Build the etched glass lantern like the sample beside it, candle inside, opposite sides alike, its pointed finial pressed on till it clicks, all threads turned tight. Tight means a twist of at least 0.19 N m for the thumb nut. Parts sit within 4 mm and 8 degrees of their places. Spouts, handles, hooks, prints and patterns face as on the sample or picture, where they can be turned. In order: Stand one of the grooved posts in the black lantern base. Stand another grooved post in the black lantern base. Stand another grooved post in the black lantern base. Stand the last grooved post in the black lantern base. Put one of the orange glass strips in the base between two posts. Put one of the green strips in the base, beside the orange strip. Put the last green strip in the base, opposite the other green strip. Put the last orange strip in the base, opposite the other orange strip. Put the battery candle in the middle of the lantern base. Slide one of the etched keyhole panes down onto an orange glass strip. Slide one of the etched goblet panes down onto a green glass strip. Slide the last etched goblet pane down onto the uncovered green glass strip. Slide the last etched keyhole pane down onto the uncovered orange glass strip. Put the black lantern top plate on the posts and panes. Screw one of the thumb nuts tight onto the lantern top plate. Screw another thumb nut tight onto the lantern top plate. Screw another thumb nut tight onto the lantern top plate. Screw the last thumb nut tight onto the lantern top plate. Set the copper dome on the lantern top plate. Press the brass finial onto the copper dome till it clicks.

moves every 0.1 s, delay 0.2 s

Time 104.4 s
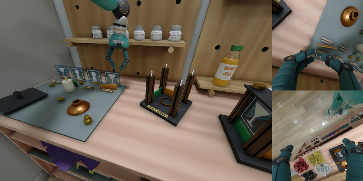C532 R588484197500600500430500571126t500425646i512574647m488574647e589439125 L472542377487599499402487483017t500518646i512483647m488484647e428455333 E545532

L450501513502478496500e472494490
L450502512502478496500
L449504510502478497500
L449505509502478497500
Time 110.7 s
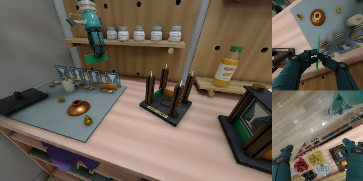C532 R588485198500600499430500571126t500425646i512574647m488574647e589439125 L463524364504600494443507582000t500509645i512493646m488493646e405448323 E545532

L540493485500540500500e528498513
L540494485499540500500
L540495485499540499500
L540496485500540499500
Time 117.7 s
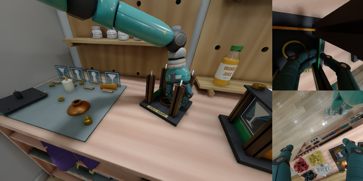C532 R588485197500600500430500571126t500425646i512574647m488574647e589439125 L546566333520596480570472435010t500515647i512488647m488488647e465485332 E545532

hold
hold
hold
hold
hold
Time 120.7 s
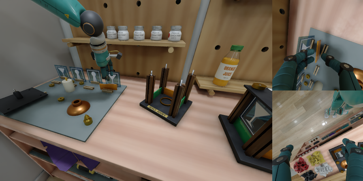C532 R587485197500600500430500571126t500425646i512574647m488574647e589439125 L463555370502592540495540408017t500518645i512484647m488484647e405457325 E545532

L498511510
L500506506
L500502502
hold
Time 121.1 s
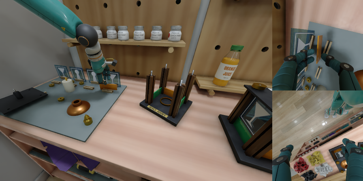C532 R588485198500600500430500571126t500425646i512574647m488574647e589439125 L460560373503591541493541409017t500518645i512484647m488484647e406460326 E545532

hold
hold
L501504504
L502508507501501500500
L502513507
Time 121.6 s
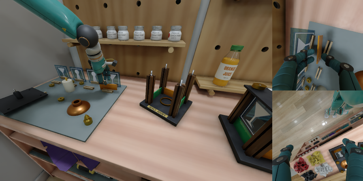C532 R588485197500600500430500571126t500425646i512574647m488574647e589439125 L460561374503591541493541409017t500518645i512484647m488484647e406460326 E545532

L501516505
L500516502e509507505
L500512501
L501506500
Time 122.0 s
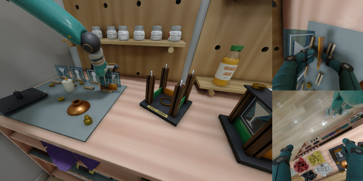C532 R588485198500600500430500571126t500425646i512574647m488574647e589439125 L461567376503591542493542410017t500518645i512484647m488484647e409464328 E545532

hold
hold
Lt500496501i500505500m500505500
Lt500496501i500506500
Lt500495500i500506500m500506500
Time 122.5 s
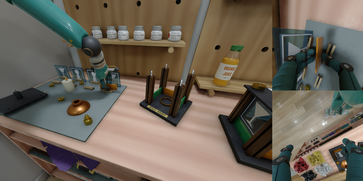C532 R588485197500600500430500571126t500425646i512574647m488574647e589439125 L461569376503591542493542410016t500517645i512484647m488484647e410465328 E545532

Lt500494499i500506499m500506499
Lt500494500i500506500m500506500
Lt500494500i500506500m500505500
Lt500498499i500501499m500501499
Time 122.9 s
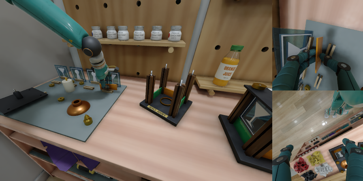C532 R588485197500600500430500571126t500425646i512574647m488574647e589439125 L461569376503591542493542410003t500511646i512491647m488491647e410465328 E545532

Lt500493496i500505497m500505497
Lt500487493i500509495m500509495
Lt500484491i500512494m500512494
Lt500485492m500511495
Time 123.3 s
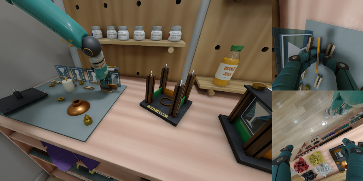C532 R588485198500600500430500571126t500425646i512574647m488574647e589439125 L461569376503591542493542410000t500510646i512493647m488492646e410465329 E545532

Lm500511495
Lt500485493i500512495
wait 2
L499496496
L499490491
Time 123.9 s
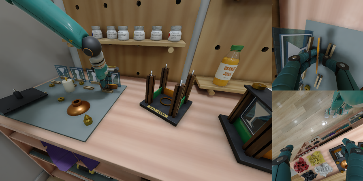C532 R588485198500600500430500571126t500425646i512574647m488574647e589439125 L461569376503591542493542410000t500509645i512493646m488493646e410465328 E545532

L498480483
L498472475
L498466469
L499464466
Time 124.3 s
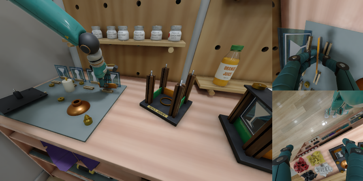C532 R590485198500600500429500571126t500425646i512574647m488574647e592439125 L462563370503591542493542410000t500509645i512493646m488493646e408459325 E545532

L504463467499502500500
L513463470497504501500
L525467475495507501500
L536471481494510501500
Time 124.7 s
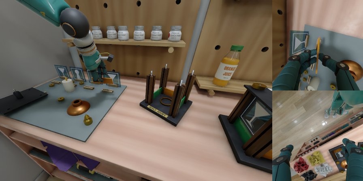C532 R588485197500600500430500571126t500425646i512574647m488574647e589439125 L461547357504591542491542410000t500509645i512493646m488493646e399451320 E545532

L542475486494512501500
L544477488494513502500
L546479488493513502500
L546480487493513502500e533502517
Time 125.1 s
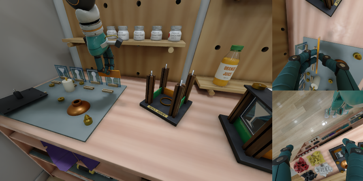C532 R588485198500600499430500571126t500425646i512574647m488574647e589439125 L477535349508594533477534409000t500509645i512493646m488493646e405451324 E545532

L547482487493513502500e537502517
L547483487494513503500e541502516
L548486486494513503500e545505515
L549485487494514503500e546502511
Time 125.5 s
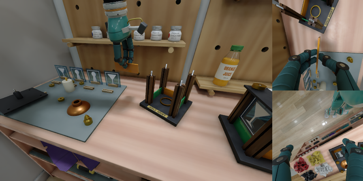C532 R588485197500600499430500571126t500425646i512574647m488574647e589440125 L497527343510597522458524412000t500509645i512493646m488493646e421453331 E545532

L547491487494514504500
L545492488495512503500
L536499489496510503500
L526503492497507502500
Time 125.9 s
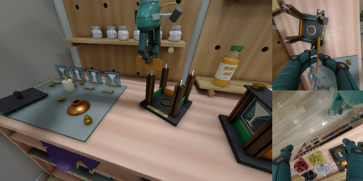C532 R587484197500600500430500571126t500425646i512574647m488574647e589439125 L515522337508599513442515420000t500509645i512493646m488493646e436453334 E545532

L515509496498504501500
L508513498499502500500
L503514499
L501512500
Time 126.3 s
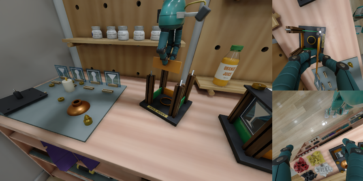C532 R587485197500600500430500571126t500425646i512574647m488574647e589439125 L527524334505600506433508426000t500509645i512493646m488493646e450457335 E545532

L499507500
hold
hold
hold
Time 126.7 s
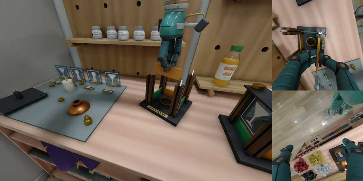C532 R588485198500600500430500571126t500425646i512574647m488574647e589439125 L527528333505600506432508427000t500509645i512493646m488493646e451459336 E545532

hold
L500503500501500499500
L499506499502500499500
L499507499502499499500
L500506499
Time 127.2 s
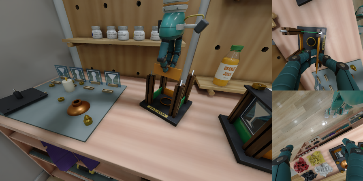C532 R588485197500600500430500571126t500425646i512574647m488574647e589439125 L527529333506599508433510427000t500509645i512493646m488493646e450459336 E545532

hold
hold
hold
L499502500501500500500
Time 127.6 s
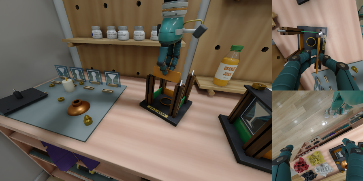C532 R588485198500600500430500571126t500425646i512574647m488574647e589439125 L527531333507599509433511426000t500509645i512493646m488493646e450460336 E545532

L499505500
L499507500
L500507500
hold
hold
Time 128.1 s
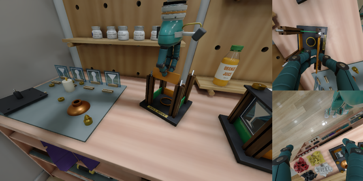C532 R588485198500600500430500571126t500425646i512574647m488574647e589439125 L527533333507599510433512426000t500509645i512493646m488493646e450461336 E545532

hold
L500506500t500488494i500510495m500508497
L500513500500500499500t500490495i500509496m500507497
L499521499502500497500t500491496i500507497m500506498
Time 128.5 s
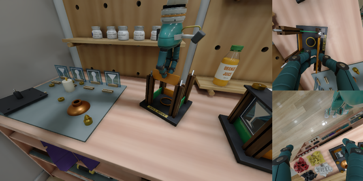C532 R588485197500600500430500571126t500425646i512574647m488574647e589439125 L527534333507599510433512426000t500509645i512493646m488493646e450462336 E545532

L499525499505500495500t500492496m500505498e497508501
L498527499509500493500t500493497i500506498
L498527498511500491500i500505498
L498527498511500489500t500494498m500504499
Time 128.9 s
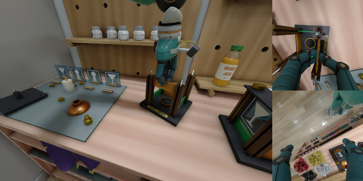C532 R588485197500600499430500571126t500425646i512574647m488574647e589439125 L527544333513598517434522428000t500510645i512493646m488492646e449465336 E545532

L498528498511500489500
L498527498510501491500
L499526498508501493500t500495498m500505498
L499525499504500496500
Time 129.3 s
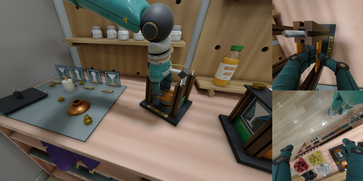C532 R588484198500600500430500571126t500425646i512574647m488574647e589439125 L527556333527591532439542433001t500509645i512492647m488491647e446474336 E545532

L500523499
L500517500
L500511499t500496498
L499505500
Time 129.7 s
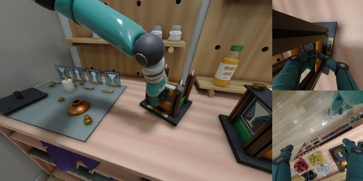C532 R588484198500600500430500571126t500425646i512574647m488574647e589439125 L527565332531589535440546434001t500509645i512491647m488491647e446480336 E545532

L499502500
hold
hold
Lt500497499i500505498m500505498
Lt500499500i500502500m500502500
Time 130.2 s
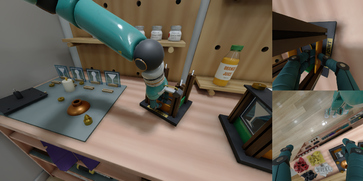C532 R588485198500600500430500571126t500425646i512574647m488574647e589439125 L527566332531588535440547435001t500509645i512491647m488491647e446481335 E545532

Lt500501500i500499500m500499500
Lt500502500i500498500m500498500
Lt500504500i500497499m500497499
Lt500505500i500496499m500496499
Lt500505500i500495499m500495499
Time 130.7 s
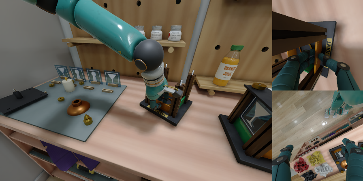C532 R588485198500600500430500571126t500425646i512574647m488574647e589439125 L526567332531589535440546435005t500511645i512489647m488488647e446481335 E545532

Lm500497500
Lt500502501i500498500
hold
hold
Lt500501500
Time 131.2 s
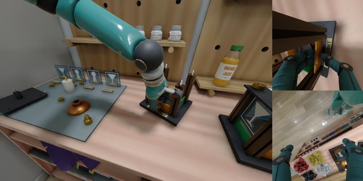C532 R588484198500600500430500571126t500425646i512574647m488574647e589439125 L526567332531589535440547435015t500516646i512484646m488484647e446481335 E545532

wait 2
L500494500
L500486500
L501472501
L501461500
L500452500
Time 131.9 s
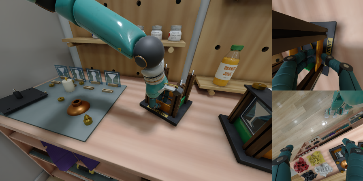C532 R588484197500600500430500571126t500425646i512574647m488574647e589439125 L526562332531588535440547435016t500517645i512484646m488484647e445478336 E545532

L497450501500499500500e491467501
L490450504499496501500
L481455507498493502500t500504500i500496500m500496500
L468466512497489502500t500513500i500488500m500487500
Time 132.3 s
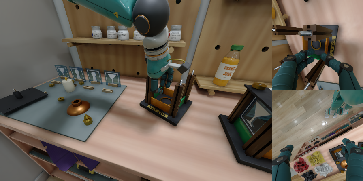C532 R588484198500600500430500571126t500425646i512574647m488574647e589439125 L526545333531588535441547434016t500517645i512484646m488484647e442468336 E545532

L458479515496485503500t500520500i500480500m500480500
L453489517495482503500t500517500i500482500m500482500
L451495518495482503500
L451498518495482502500
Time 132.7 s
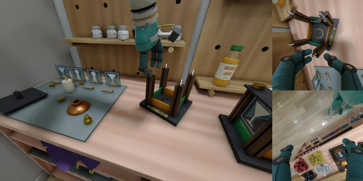C532 R587484198500600500430500571126t500425646i512574647m488574647e589439125 L510529338521591536453541422044t500532646i512470647m488470647e426455333 E545532

L451499518495482502500
L451501518495482502500
L451503518495482502500
L451504518495482501500
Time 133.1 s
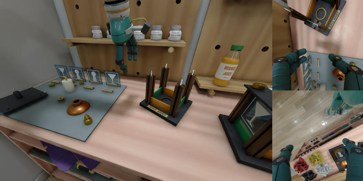C532 R588484197500600500430500571126t500425646i512574647m488574647e589439125 L489528345509594532475534409058t500538646i512463647m488463647e410451327 E545532

L451505518495482501500
L451507518495482501500
L451509518495482500500
L451510518495482499500
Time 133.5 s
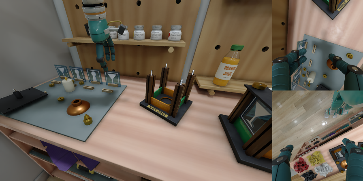C532 R587484197500600500430500571126t500425646i512574647m488574647e589439125 L467530353500596526500526404058t500538646i512463647m488463647e399447319 E545532

L451511518495482499500
L451513518495483499500
L451514518495483499500
L452515518496483498500
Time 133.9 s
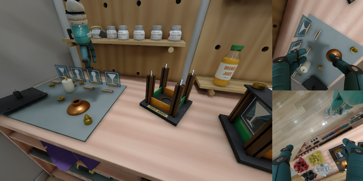C532 R588484197500600500430500571126t500425646i512574647m488574647e589439125 L446535360496598518526518405058t500538646i512463647m488463647e392445312 E545532

L453516517496483498500
L453517517496483498500
L453518517496483498500
L456518516497484498500
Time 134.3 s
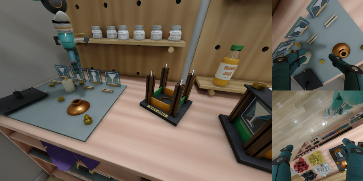C532 R588484197500600500430500571126t500425646i512574647m488574647e589439125 L425541368495599509550511414058t500538646i512462647m488463647e391444311 E545532

L462516514497487498500
L475513509498491499500
L487510505499495500500
L495506501
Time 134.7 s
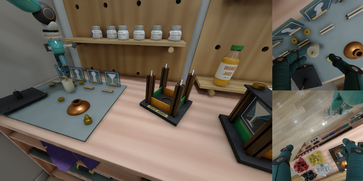C532 R588484198500600500430500571126t500425646i512574647m488574647e589439125 L408549374497600503567504426058t500538646i512462647m488462647e392448314 E545532

hold
L500500500
hold
hold
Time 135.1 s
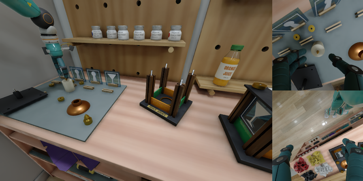C532 R588484197500600500430500571126t500425646i512574647m488574647e589439125 L406551374497600503569504428058t500538646i512462647m488462647e393449314 E545532

hold
hold
hold
L501500500
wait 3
L500505499
L500510499
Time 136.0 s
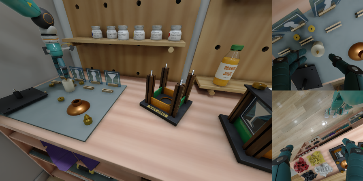C532 R588484198500600500430500571126t500425646i512574647m488574647e589439125 L406551374497600503569504428058t500538646i512462647m488462647e393449314 E545532

L499514499
L499516500501500500500
L499517500
L500517499
